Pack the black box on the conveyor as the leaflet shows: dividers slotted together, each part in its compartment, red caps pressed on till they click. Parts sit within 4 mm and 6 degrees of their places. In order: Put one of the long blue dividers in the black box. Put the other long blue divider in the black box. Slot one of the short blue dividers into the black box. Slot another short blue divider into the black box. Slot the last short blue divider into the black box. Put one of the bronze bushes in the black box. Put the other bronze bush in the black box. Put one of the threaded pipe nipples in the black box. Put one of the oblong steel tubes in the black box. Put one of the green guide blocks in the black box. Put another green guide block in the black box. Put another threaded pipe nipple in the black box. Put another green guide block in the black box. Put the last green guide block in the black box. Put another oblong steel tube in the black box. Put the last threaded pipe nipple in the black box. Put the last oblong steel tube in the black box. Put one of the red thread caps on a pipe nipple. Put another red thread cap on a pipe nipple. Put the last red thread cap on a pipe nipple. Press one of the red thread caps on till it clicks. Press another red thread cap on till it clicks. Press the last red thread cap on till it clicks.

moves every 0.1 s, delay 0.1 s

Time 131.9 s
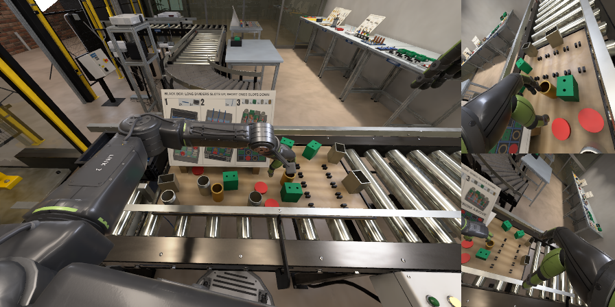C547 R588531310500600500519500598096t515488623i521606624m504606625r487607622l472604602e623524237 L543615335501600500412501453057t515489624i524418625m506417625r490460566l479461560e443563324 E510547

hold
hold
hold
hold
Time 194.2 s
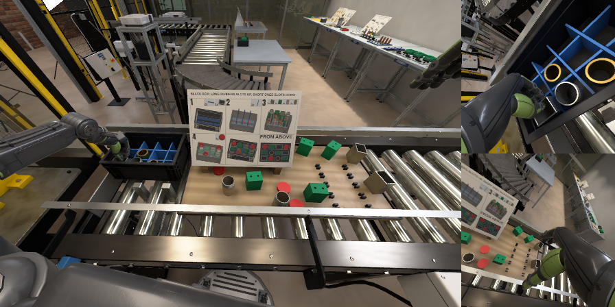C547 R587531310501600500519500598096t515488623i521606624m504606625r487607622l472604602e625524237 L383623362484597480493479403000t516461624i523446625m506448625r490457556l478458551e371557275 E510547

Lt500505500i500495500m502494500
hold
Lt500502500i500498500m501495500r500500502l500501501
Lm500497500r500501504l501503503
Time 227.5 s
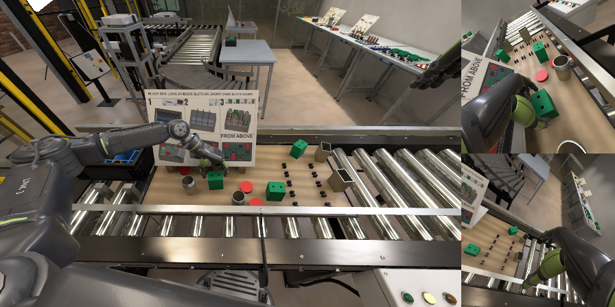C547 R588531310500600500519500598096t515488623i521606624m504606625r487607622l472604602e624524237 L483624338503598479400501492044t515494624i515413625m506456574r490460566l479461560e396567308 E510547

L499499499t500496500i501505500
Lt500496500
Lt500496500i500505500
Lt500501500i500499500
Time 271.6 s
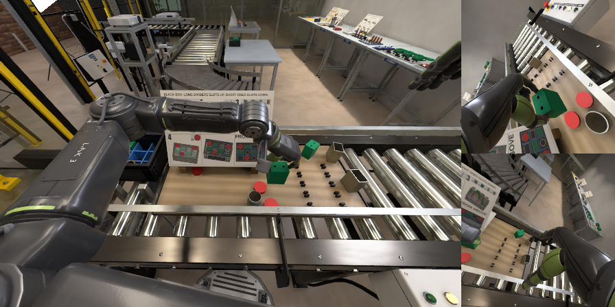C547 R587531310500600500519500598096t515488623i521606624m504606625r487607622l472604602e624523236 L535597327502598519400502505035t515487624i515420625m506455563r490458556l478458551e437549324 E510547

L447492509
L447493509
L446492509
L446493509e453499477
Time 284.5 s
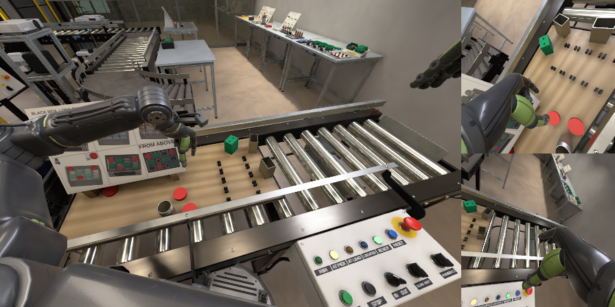C547 R588531310500600500519500598096t515488623i521606624m504606625r487607622l472604602e624523237 L465598338497595470484470406037t515489624i515417626m506456574r490460566l478461560e388554302 E510547

L533501509500481497500
L527503515501481497500
R499499499 L521505522503481498500
L516507527504481498500
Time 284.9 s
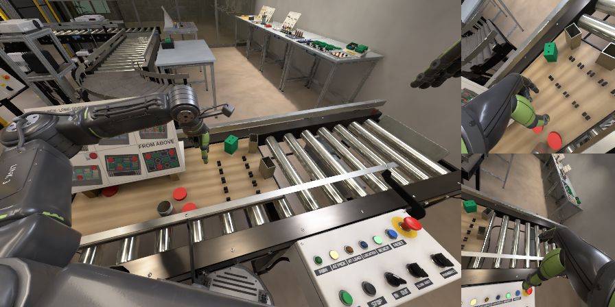C547 R588530310500600500519500598096t515488623i521606624m504606625r487607622l472604602e624523237 L478599343509595471510470405037t515489624i515417626m506456574r490460566l478461560e401554312 E510547

L514509531504482498500
L513509532505482499500
L512508532505482499500e524501511
L513508532506481499500
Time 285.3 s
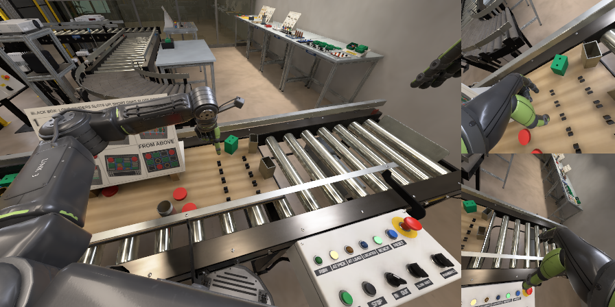C547 R588530310500600500519500598096t515488623i521606624m504606625r487607622l472604602e624523237 L484603355517596479532474409037t515489624i515417626m506456574r490460566l478461560e412557318 E510547

L513508532506481499500
L513509531505482500500
L513508532505482500500
L513507532506482500500
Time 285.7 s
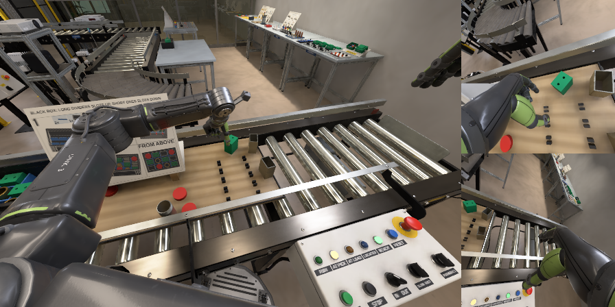C547 R588530310500600500519500598096t515488623i521606624m504606625r487607622l472604602e624523237 L492607372522597492558480421037t515489624i515417626m506456574r490460566l478461560e424558322 E510547

L513508532506482501500
L512511529505483501500
L511512524504486500500e537502501
L507512516503490500500e527502499
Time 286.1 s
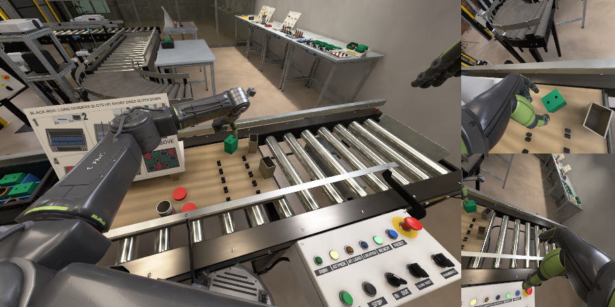C547 R587530310500600500519500598096t515488623i521606624m504606625r487607622l472604602e624523237 L497612385522598504577485438037t515489624i515417626m506456574r490460566l478461560e441560324 E510547

L502509508503495500500
L499506502
L498501500
L499499499500500500500
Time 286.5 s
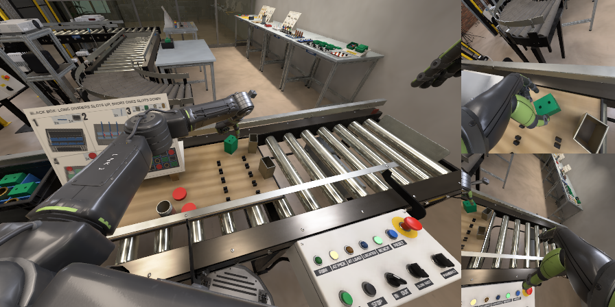C547 R587530310500600500519500598096t515488623i521606624m504606625r487607622l472604602e623523237 L499616389521597508581487443037t515489624i515417626m506456574r490460566l478461560e448561324 E510547

hold
hold
hold
hold
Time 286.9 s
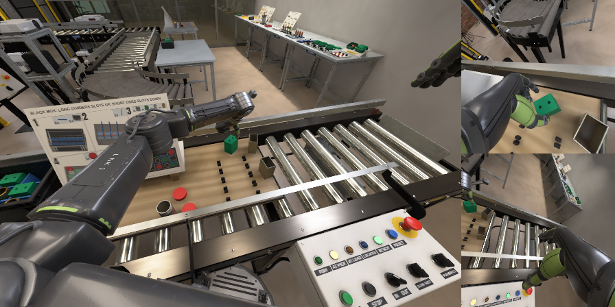C547 R587530310500600500519500598096t515488623i521606624m504606625r487607622l472604602e624523237 L499616389521597508581487443037t515489624i515417626m506456574r490460566l478461560e448561324 E510547

L497499499
hold
hold
hold
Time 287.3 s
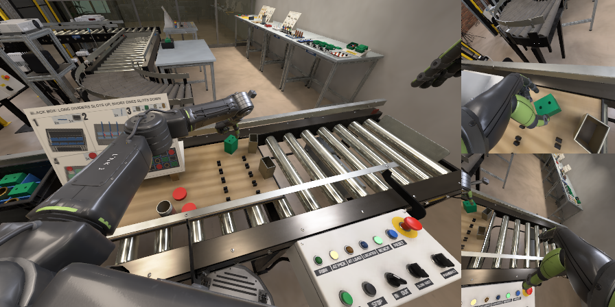C547 R587530310500600500519500598096t515488623i521606624m504606625r487607622l472604602e624523237 L499616389521597508581487443037t515489624i515417626m506456574r490460566l478461560e448561324 E510547

L499504499
L500510499499499500500
L501516499
L501517499499500499500
L500514499
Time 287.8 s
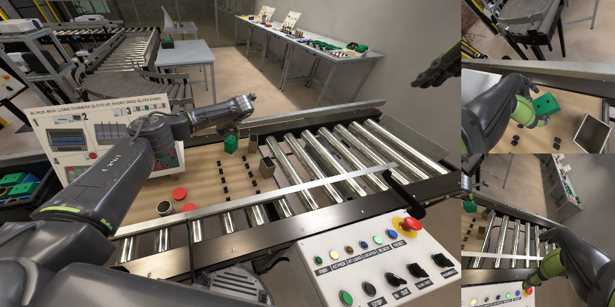C547 R587530310500600500519500598096t515488623i521606624m504606625r487607622l472604602e624523237 L499620389521598507582487444037t515489624i515417626m506456574r490460566l478461560e450564324 E510547

L499507499
L499502499
hold
hold
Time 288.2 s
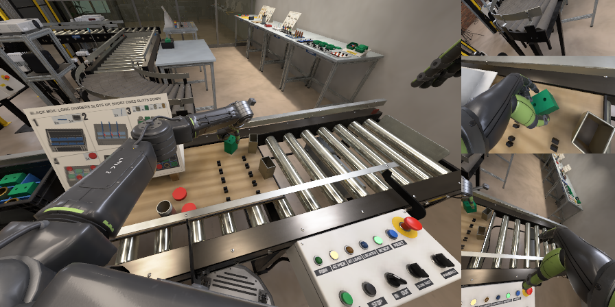C547 R587530310500600500519500598096t515488623i521606624m504606625r487607622l472604602e624523237 L500625389522597506582486444037t515489624i515417626m506456574r490460566l478461560e450566323 E510547

Lt500495500i500505500
hold
Li500505500
Lt500496500i500505500
Lt500496500i500505500
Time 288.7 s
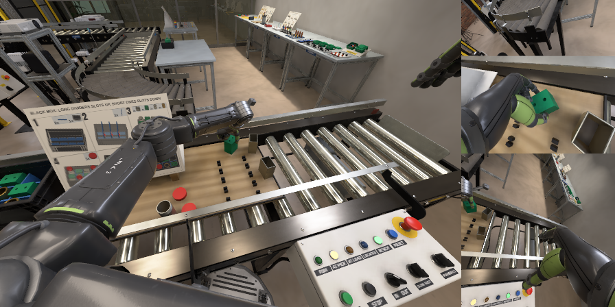C547 R587530310500600500519500598096t515488623i521606624m504606625r487607622l472604602e624523237 L500625389521597506582486444029t515484624i515423626m506456574r490460566l478461560e450566323 E510547

Li500505500
Lt499500500i500500499
Lt500493499i501508499m500500499r500500499l501500499
Lt501485497i502516497m500500497r500500497l501500497
Lt502478495i503522495
Li502521495m500500497r500500497
Lt502478495i502522494m500500497r500500497l501499497
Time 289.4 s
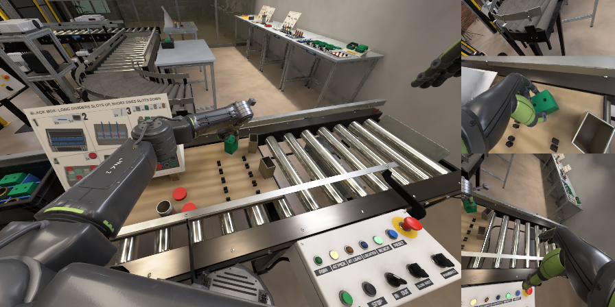C547 R587530310500600500519500598096t515488623i521606624m504606625r487607622l472604602e624523237 L500625389521597506582486444024t515481624i516427625m506456572r490460564l479461557e450566323 E510547

Lm500500497
Lm500500497r500500497
Lm500500497r500499497l500500498
hold
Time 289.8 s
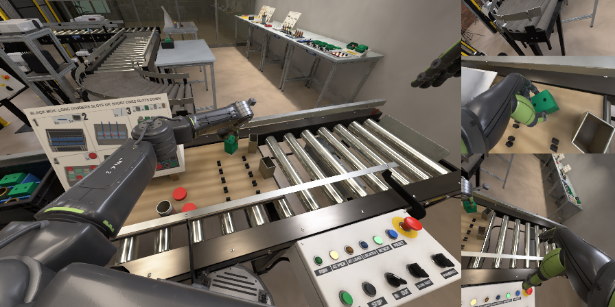C547 R587530310500600500519500598096t515488623i521606624m504606625r487607622l472604602e624523237 L500625389521597506582486444024t515480624i515427625m506456568r490460561l479460555e450566323 E510547

L498497499m500500497r500499497l500500498
L498494499
L499484499m500500497r500499498l500499498
L499474499
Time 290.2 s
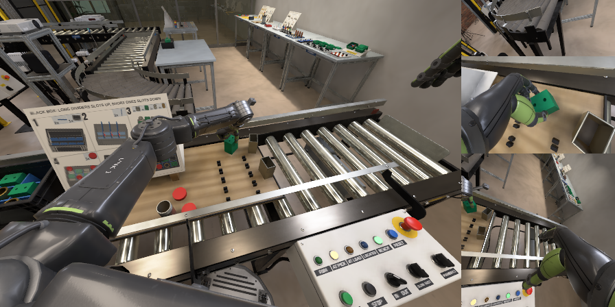C547 R587530310500600500519500598096t515488623i521606624m504606625r487607622l472604602e624523237 L499624389521597506582486444024t515480624i515427625m506456565r490459557l479460552e450566323 E510547

L498462499
L497454497m500499499r499499499l500499499
L493454491499503500500e487475502
L488461484499506500500
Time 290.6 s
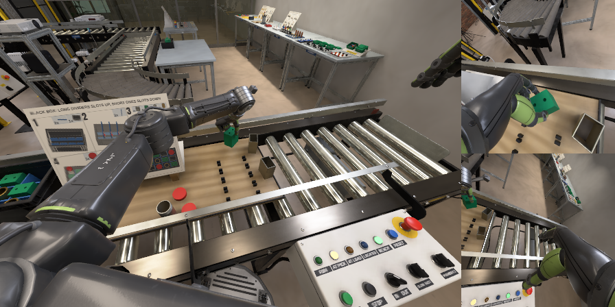C547 R587530309500600500519500598096t515488623i521606624m504606625r487607622l472604602e624523237 L499610389522597507581486444024t515480624i515427625m506456563r490458556l478459551e448559324 E510547

L478472475498510499500
L472480466497514498500
L467485461497516498500
L468486460498516498500
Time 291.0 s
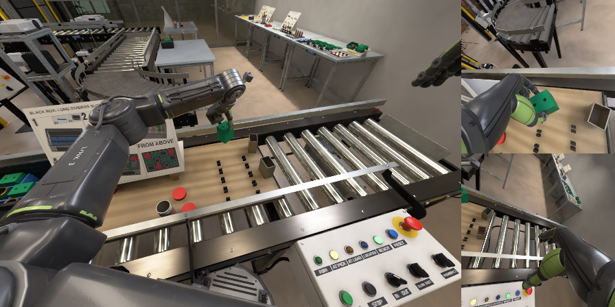C547 R587530309500600500519500598096t515488623i521606624m504606625r487607622l472604602e623523237 L491596379523597502572484433025t515480624i515427625m506455563r489457556l478458550e431553324 E510547

L468487460497516498500e450496483
L468486460497517498500e451495479
L468486460497517498500e454495476
L468487460497517498500
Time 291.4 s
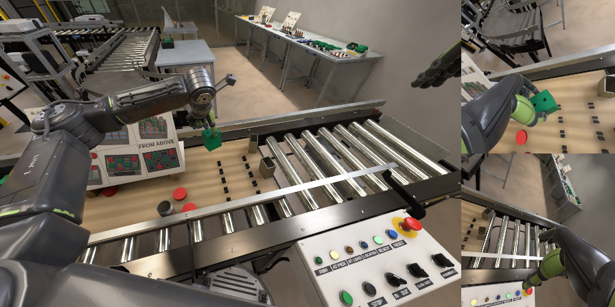C547 R587530310500600500519500598096t515488623i521606624m504606625r487607622l472604602e624523237 L478591362525597494554481418025t515480624i515427625m506455563r489457556l478458550e409552317 E510547

L469487462497516498500
L472488465497515499500
L479490473498512499500
L486493482498508499500
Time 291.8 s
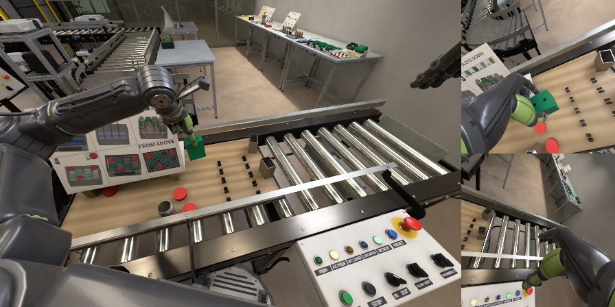C547 R588531310500600500519500598096t515488623i521606624m504606625r487607622l472604602e624523237 L466587348525596486536478409024t515480624i515427625m506455563r489457556l478458550e391551305 E510547

L494496491
L498498497
hold
hold
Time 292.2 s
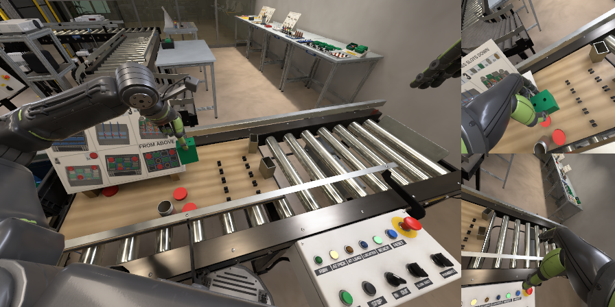C547 R588531310500600500519500598096t515488623i521606624m504606625r487607622l472604602e624523237 L461584342524595482526476407024t515480624i515427625m506455563r489457556l478458550e387551301 E510547

B500500501
B500503508
B499509520
B497515535
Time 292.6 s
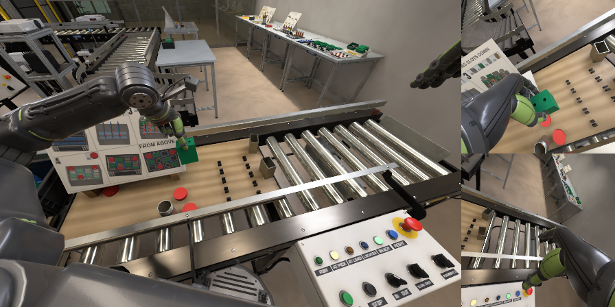C547 R588531310500600500519500598096t515488623i521606624m504606625r487607622l472604602e624523237 L461584342524595482527476407024t515480624i515427625m506455563r489457556l478458550e386551301 E510547

B496520549
B495525560
B495529568
B494530572
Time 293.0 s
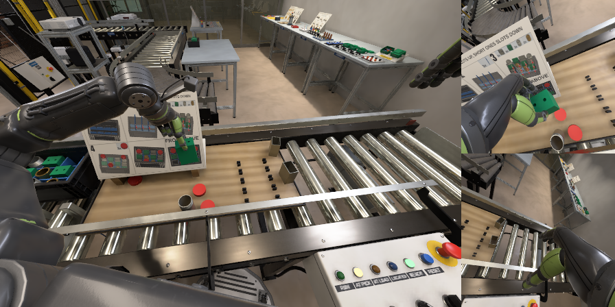C547 R587531310500600500519500598096t515488623i521606624m504606625r487607622l472604602e623523237 L461584342524595482527476407024t515480624i515427625m506455563r489457556l478458550e385551300 E510547

B494531574
B494530572
B494527566
B495524559
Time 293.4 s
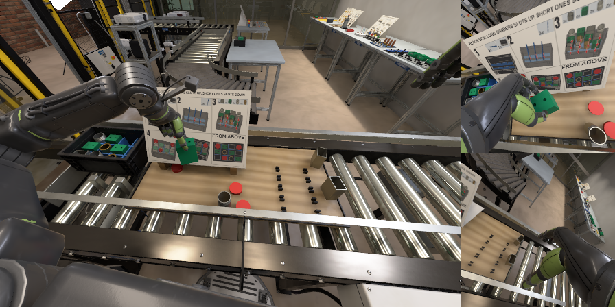C547 R588530310500600500519500598096t515488623i521606624m504606625r487607622l472604602e624523236 L461584342524595482527476407024t515480624i515427625m506455563r489457556l478458550e387551300 E510547

B497520548
B498515536
B498508520
hold
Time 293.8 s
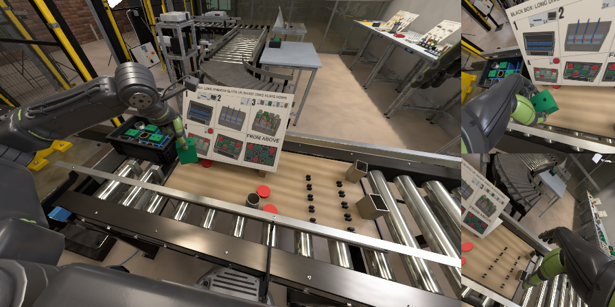C547 R588530310501600500519500598096t515488623i521606624m504606625r487607622l472604602e625523237 L462584342524595482527476407024t515480624i515427625m506455563r489457556l478458550e388551301 E510547

hold
hold
hold
hold
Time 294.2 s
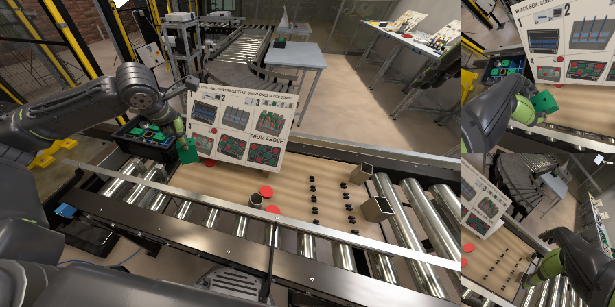C547 R588531310500600500519500598096t515488623i521606624m504606625r487607622l472604602e624523237 L461584342524595482527476407024t515480624i515427625m506455563r489457556l478458550e386551301 E510547

L492500505500502500500
L486502512499506500500
L477504523498510500500
L470506532498514500500
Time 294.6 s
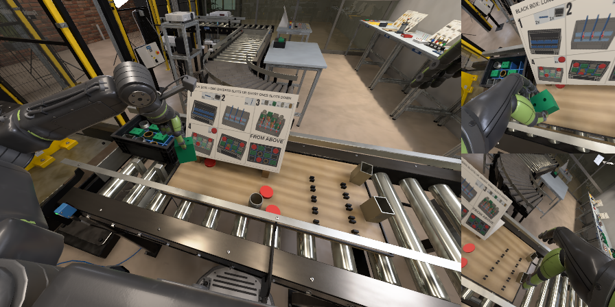C547 R588531310500600500519500598096t515488623i521606624m504606625r487607622l472604602e624523237 L460585344523595481525476406024t515480624i515427625m506455563r489457556l478458550e386552299 E510547

L463507537499516500500
L461508539498517500500
L461508539498517500500
L462508539498517500500
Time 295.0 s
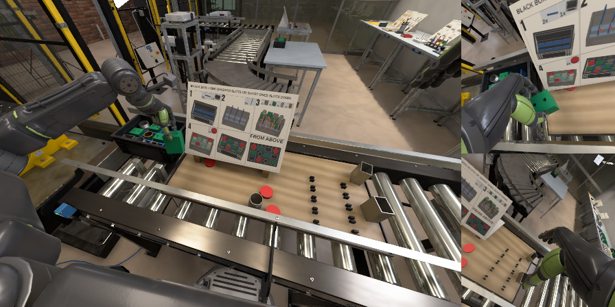C547 R588531310500600500519500598096t515488623i521606624m504606625r487607622l472604602e624523237 L447588357519595473504472404024t515480624i515427625m506455563r489457556l478458550e383554297 E510547

L463508538499517500500
L466507535499516500500
L475504526499512501500
L484501516500508501500
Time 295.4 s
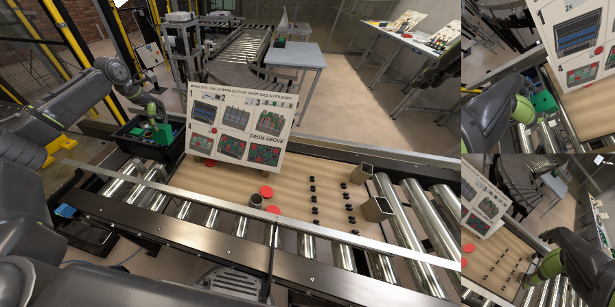C547 R588531310501600500519500598096t515488623i521606624m504606625r487607622l472604602e624523237 L429593376511593465478468408024t515480624i515427625m506455563r489457556l478458550e389556302 E510547

L493499506
hold
hold
hold
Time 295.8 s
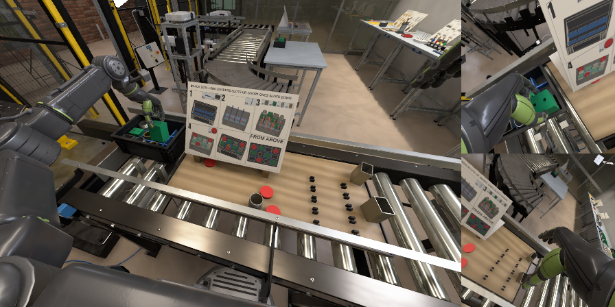C547 R588530310500600500519500598096t515488623i521606624m504606625r487607622l472604602e624523236 L425593381508593464471468410024t515480624i515427625m506455563r489457556l478458550e392555305 E510547

hold
hold
L501499499
L502499499
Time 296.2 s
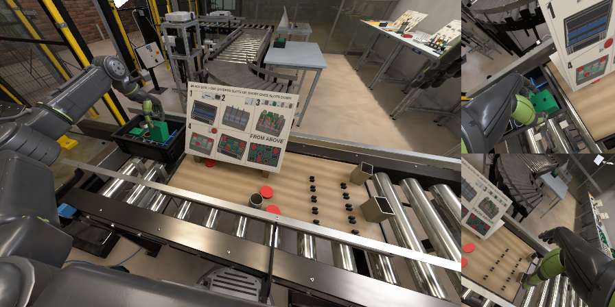C547 R588530310500600500519500598096t515488623i521606624m504606625r487607622l472604602e624523237 L425593381508593464471468410024t515480624i515427625m506455563r489457556l478458550e392555305 E510547

hold
hold
hold
L500501499500501500500e501498501
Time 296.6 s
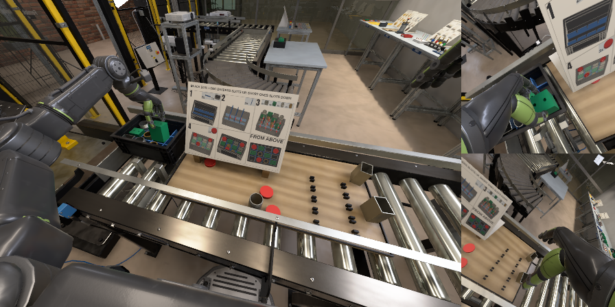C547 R588530310500600500519500598096t515488623i521606624m504606625r487607622l472604602e624523237 L425594381508593464471468410024t515480624i515427625m506455563r489457556l478458550e392556305 E510547

L499506499e500498500
L500514499501501499500e499506499
L501522499501502499500e499510498
L502526498
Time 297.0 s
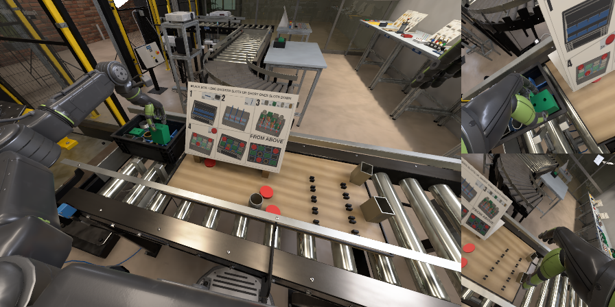C547 R588531310500600500519500598096t515488623i521606624m504606625r487607622l472604602e624523237 L425599381508593465470469410024t515480624i515427625m506455563r489457556l478458550e392556305 E510547

L502524498
L502517498
L501509498
hold
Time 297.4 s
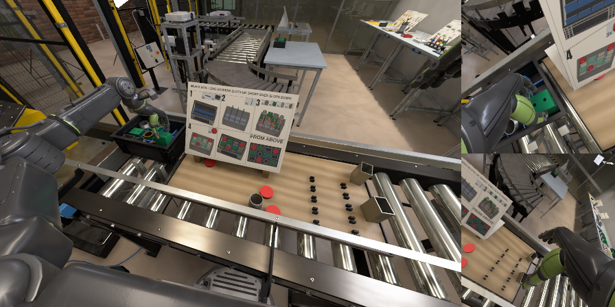C547 R588531310500600500519500598096t515488623i521606624m504606625r487607622l472604602e624523237 L426608380508593465469469410024t515480624i515427625m506455563r489457556l478458550e391560304 E510547

hold
L501498499
hold
hold
L500499499t501478495
